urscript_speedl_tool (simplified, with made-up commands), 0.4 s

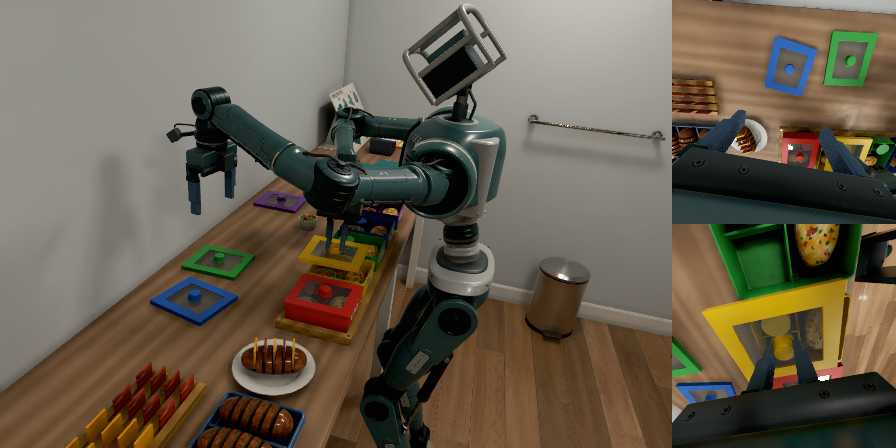R 45 610 1192, -5 98 -20, 97 0 -25, 26. L -232 435 1020, 0 100 0, 44 0 90, 102. Base. Camera 714, 3 42 91, 100 -8 0

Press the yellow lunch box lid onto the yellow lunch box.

right: speedl(in_tool([-0.036, 0.044, 0.020, 0.00, 0.00, 0.02]), a=5)
right: rq_move(232)
left: speedl(in_tool([0.000, 0.000, 0.000, 0.00, 0.00, 0.00]), a=5)
left: rq_move(19)
set_base([0.000, 0.000, 0.000])
